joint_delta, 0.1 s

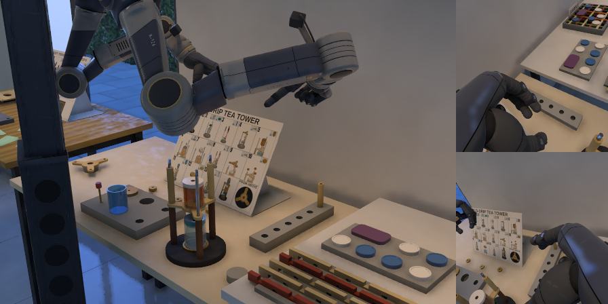R joints 78 51 -59 75 104 -106 -21, 384 -323 471, -44 63 -64, 82 57 0, 96, tips 15 -12 123, 24 103 125, 7 106 126, -10 40 66, -21 39 59. L joints -21 -16 9 128 24 -72 11, 337 46 384, -9 -45 -89, -98 22 -1, 26, tips 14 -26 125, 23 -67 126, 6 -67 125, -10 -40 66, -21 -39 59. Torso joints 811. Base. Camera -110 -1365 772, 31 89 -35, 94 -34 -2

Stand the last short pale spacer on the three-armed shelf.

Rt500500500i500503499m500500500r500500500l500500500 L576554614485680388424499t500500500i500500500m500499500r500500500l501500499 B500500500
